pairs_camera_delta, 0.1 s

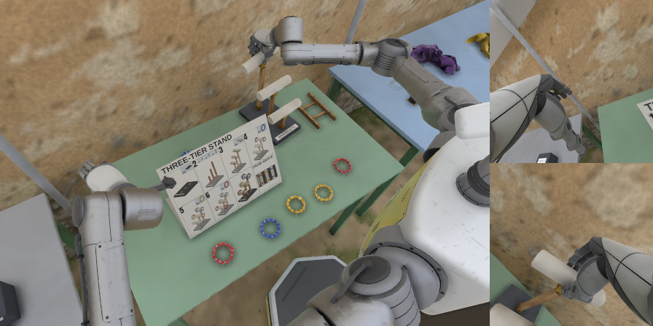R 56 -413 1162, -2 35 94, -68 -69 24, 34, tips 14 23 134, 25 73 136, 7 74 135, -11 74 131. L -327 60 742, -32 31 89, 69 72 0, 104, tips 9 10 133, 25 -112 135, 6 -113 135, -11 -113 131. Base. Camera 1038, 4 -56 -83

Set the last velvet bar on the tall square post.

R: position x=+0 y=+2 z=+4 rotation rx=-0.1 ry=-0.9 rz=+0.6 grip=-15 thumb thumb_x=+0 thumb_y=+22 thumb_z=-6 index index_x=-2 index_y=-13 index_z=-4 middle middle_x=+0 middle_y=-4 middle_z=-1 ring ring_x=+0 ring_y=-4 ring_z=-1 | L: position x=+0 y=+0 z=+0 | base forward=+0 left=+0 turn_left=+0.0
